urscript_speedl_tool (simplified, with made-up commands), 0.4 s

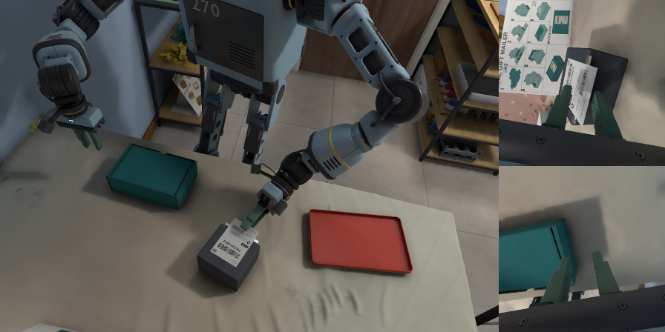R -388 717 648, 8 100 -3, -96 9 26, 30. L 45 783 441, -63 35 -69, 18 94 30, 29. Base. Camera 863, 5 77 64, 100 -7 0

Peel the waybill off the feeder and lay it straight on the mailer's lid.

right: speedl(in_tool([0.000, 0.000, 0.000, 0.00, 0.00, 0.00]), a=5)
right: rq_move(186)
left: speedl(in_tool([0.000, 0.000, 0.002, 0.00, 0.00, 0.00]), a=5)
left: rq_move(255)
set_base([0.000, 0.000, 0.000])
